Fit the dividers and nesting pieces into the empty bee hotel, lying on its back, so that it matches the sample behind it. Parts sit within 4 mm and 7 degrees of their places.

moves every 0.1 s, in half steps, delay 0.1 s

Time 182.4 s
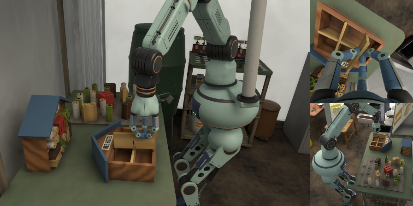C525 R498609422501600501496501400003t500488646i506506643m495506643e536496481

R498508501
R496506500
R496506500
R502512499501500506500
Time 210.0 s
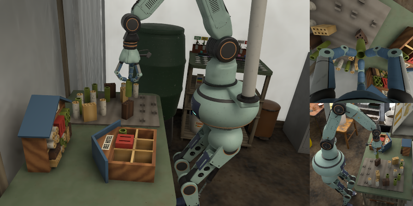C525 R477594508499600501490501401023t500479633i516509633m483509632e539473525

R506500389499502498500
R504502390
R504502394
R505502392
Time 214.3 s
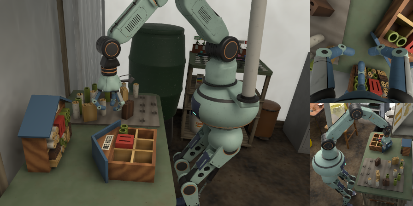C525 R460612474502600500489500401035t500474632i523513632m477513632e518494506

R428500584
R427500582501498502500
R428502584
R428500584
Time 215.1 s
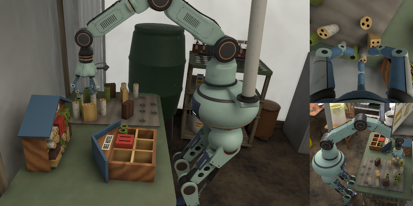C525 R428612510500600500490500401035t500474632i523513632m477513632e503508523

R446520561
R465526541
R481528521
R495518507
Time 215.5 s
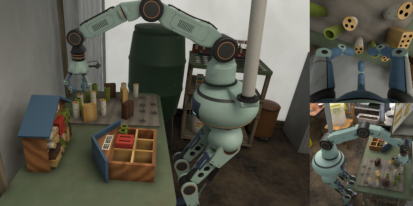C525 R417615524500600500490500401035t500474632i523513632m477513632e497519529

hold
R500500500
hold
R499504498
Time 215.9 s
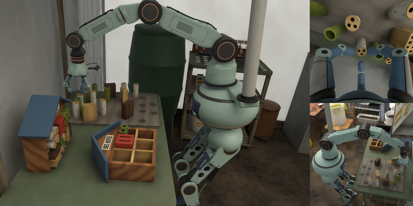C525 R416618525500600500490500401035t500474632i523513632m477513632e496521530

R500516500501498502500
R500528500499496503500
R500522500
hold
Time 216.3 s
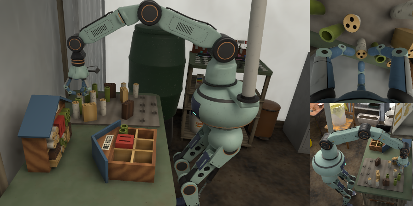C525 R416622524499600500491500400035t500474632i523513632m477513632e496522530

hold
Rt500506500i496498500m504498500
hold
Ri496498500m504498500
Rt500503500i496498500m504498500
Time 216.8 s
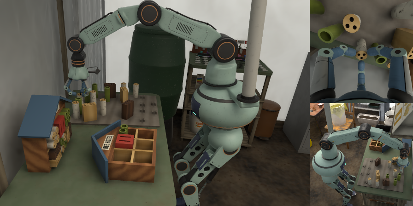C525 R416622525499600500491500400029t500479632i520511633m480511632e496522530

Ri496498500m504498500
Rt500502500i496498500m504498500
Rt500499500i499500500m501500500
Rt500501499i497498498m503498498
R500498500t500502498i495497497m505497497
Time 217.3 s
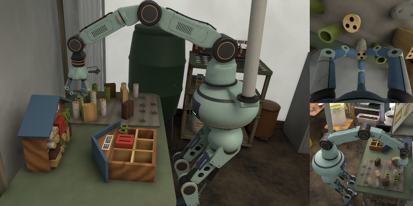C525 R416622525498600500491500400023t500481633i517510633m483510633e496522530

R500480500
R500458500t500503498i495497497m505497497
R500428500i494497496m506497496
R501412497t500504498
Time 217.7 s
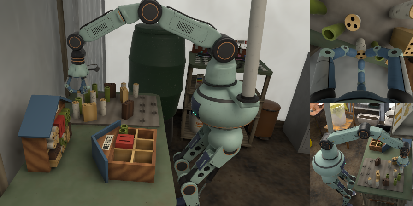C525 R416617525498600500491500400023t500480632i517509633m483510633e497520530

R505408488t500505497i493497495m507496495
R516422474501502497500
R531442446501504497500
R546466423500508500500
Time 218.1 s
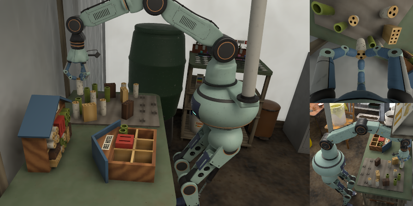C525 R418599522499600500491500400023t500480632i517509632m483510633e501510529

R555482409500510500500
R556494408499510498500
R555500409499510498500
R554500407500512500500
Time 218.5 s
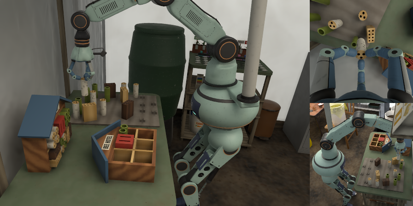C525 R429594503499600500484500401023t500480632i516509632m483510633e509501521

R556500406500512500500
R556500408499512498500
R555500409499514498500
R556500406500514500500i494496496
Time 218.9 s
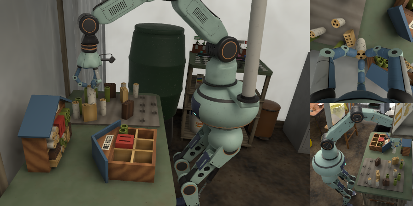C525 R441595483499600500475500403023t500480632i516509632m483510633e515496512

R557500406500514500500
R556500406497514499500
R555500409497514499500
R556500408499512498500
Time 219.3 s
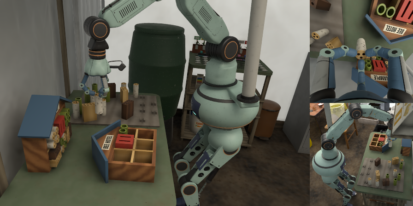C525 R453594463499600500465500406023t500480632i517509632m483510633e520494503

R556500406499512498500
R557500406500512500500
R555500409500512500500
R556500406497512499500
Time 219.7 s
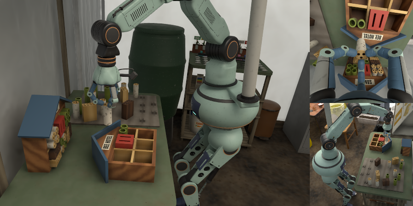C525 R465595442499600500456500410023t500480632i517509632m483510633e525495494

R555502409497510499500
R555502409500508500500
R548506419500506500500
R540514433500506500500
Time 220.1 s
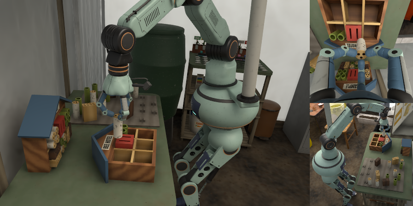C525 R477595422499600500449500414023t500480632i517509632m483510633e529499483

R524520459
R511522478
R505514493
R502504499497500499500
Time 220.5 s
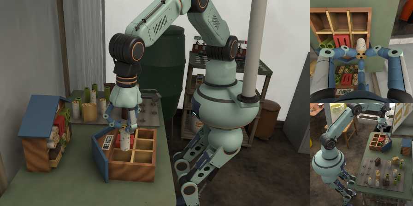C525 R483599412499600500447500415023t500480632i517509632m483510633e531503477

hold
hold
R497516499
R497534499
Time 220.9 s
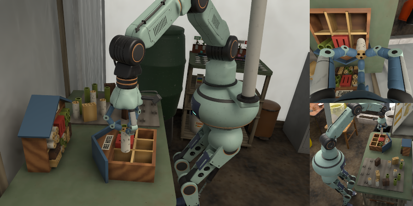C525 R484599412499600499447499415023t500480632i517509632m483510633e531503477

R497552499
R499560498498498501500
R503566496
R506568495
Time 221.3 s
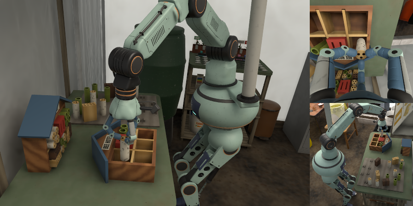C525 R483609412499600499447499415023t500480632i517509632m483510632e529508475

R506554495
R503538496t500504497i496497498m505496497
R502520499t500501499i498499499m502499499
Rt500499500i501501500m499501500
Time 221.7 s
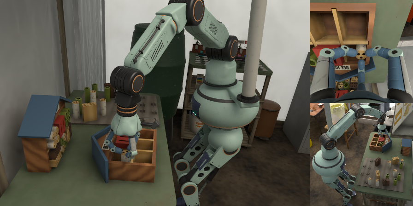C525 R484621410499600499448499415023t500480632i517509632m483510633e528514472

Rt500497500i503502500m497502500
R500502500t500496500m496502500
Ri503502500
hold
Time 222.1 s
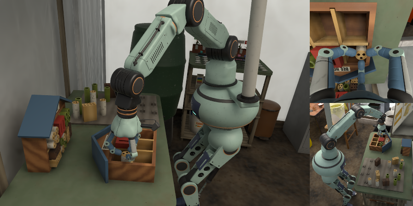C525 R484622410499600499448498415028t500477632i519510632m481511632e528514472

hold
hold
hold
R497478504500502500500t500498500i502501500m498501500
R495456512
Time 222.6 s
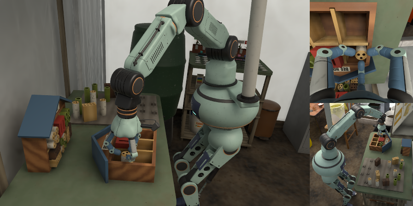C525 R484622411499600499447498415032t500476632i520512632m479512633e528514472

R483452538500504500500i502501500
R470462565500506500500
R461474585500508500500
R457488596502508499500
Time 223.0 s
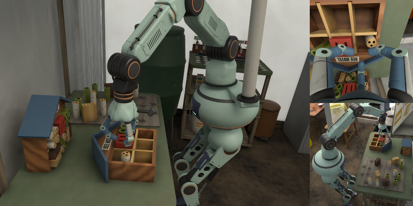C525 R479612420499600498444498417036t500474632i522513632m477513633e527506478

R454498600502510499500
R454500600502510499500
R454500595500510500500
R452500599500510500500
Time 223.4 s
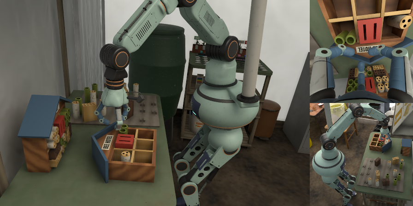C525 R470612442499600499439499421036t500474632i523513632m477513633e523500489

R448498596503510501500
R448500592503510501500
R445500591502510499500
R440500589500510500500
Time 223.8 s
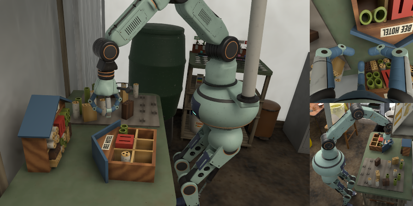C525 R459612463499600499433499426036t500474632i523513632m477513633e519497500

R435500587500512500500
R432500582503510501500
R425500577503510501500
R421502570501510502500
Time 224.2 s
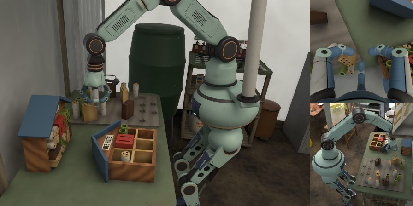C525 R444612482499600500427499431036t500474632i523513632m477513633e512500509

R415502566500510500500
R412504561500508500500
R421512552501508502500
R434518543501508502500
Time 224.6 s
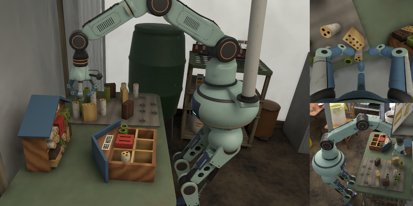C525 R426612496500600499423499437036t500474632i523513632m477513633e503511515

R460524527
R480528514501502502500
R491518505501502502500
hold
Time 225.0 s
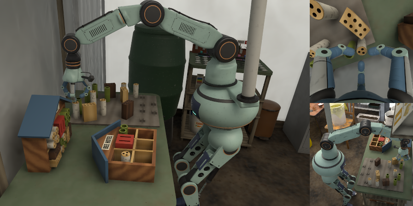C525 R418617501499600500420499439036t500474632i523513632m477513633e497522518

hold
hold
R500518500
R502532499t500506500i496498500m504498500
R502524499
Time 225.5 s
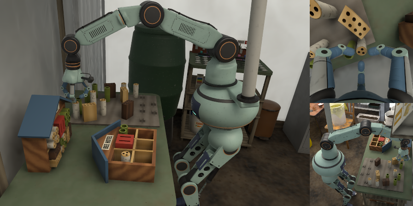C525 R418619501499600500420499440036t500474632i523513632m477513633e497523518

Ri496498500m504498500
R500500500t500503500i496498500m504498500
Ri496498500m504498500
Rt500502500i496498500m504498500
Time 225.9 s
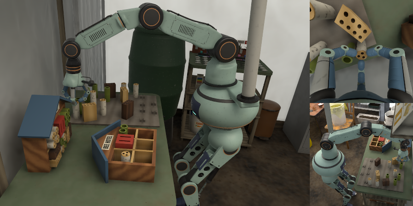C525 R418622501499600500420499440025t500480632i518510632m482510633e496525518

Rt500498500i499500500m501500500
Rt500501499i497498498m503498498
R500498500t500502498i495497496m505497496
R500480500
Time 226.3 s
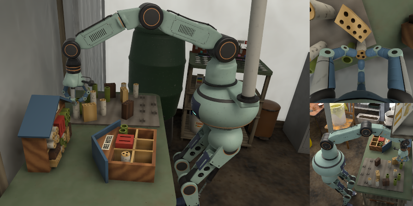C525 R418622501499600500420499440023t500480632i517509633m483509633e496525518

R500456500t500503498i495497497m505497497
R500426500m505498497
R502408499
R511410490
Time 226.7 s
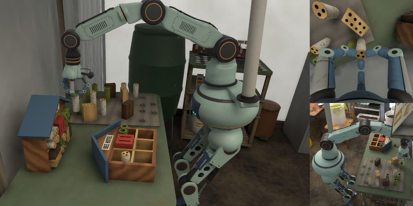C525 R418610501499600500420499440023t500479632i517509632m483509632e498520518

R527422477500502500500
R550446457500506500500
R570468439501510497500
R581484430501512497500
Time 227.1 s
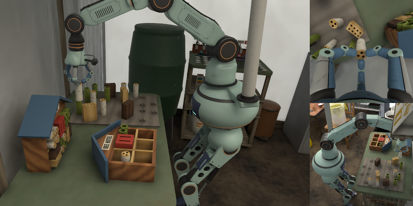C525 R426596494498600500419499442023t500480632i517509633m483509632e505507517

R584496428500512500500t500504497m505497497
R584500428500512500500t500504498
R584500428499514498500i494496496
R584500428499514498500i495497496
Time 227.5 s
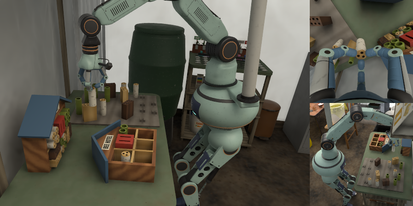C525 R444594478498600500413499450023t500480632i517509633m483509632e515496511

R584500428499514498500i495497497m504498498
R584500428499514498500i494497496m505497497
R584500428499514498500i495497497
R584500428499514498500
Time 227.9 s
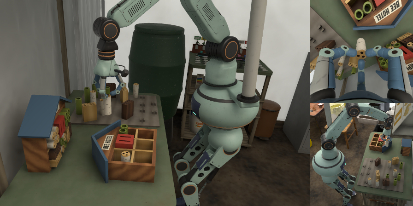C525 R463595462499600500409499460023t500480632i517509632m483509632e524489505

R583500429500514500500
R584500428500514500500m505498498
R584498428499514498500
R583500429499512498500
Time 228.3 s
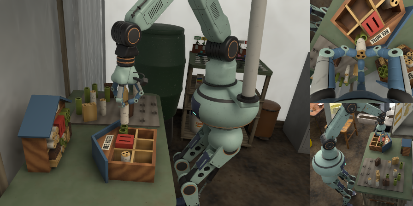C525 R481594446499600500405499470023t500480632i517509633m483509633e533485499

R582504431499510498500
R572508439499508498500
R559512449499506498500
R539518467
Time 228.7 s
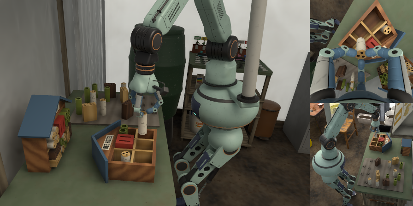C525 R497596432499600500403499477023t500480632i517509633m483509633e539485492

R519522484
R507516492
hold
hold
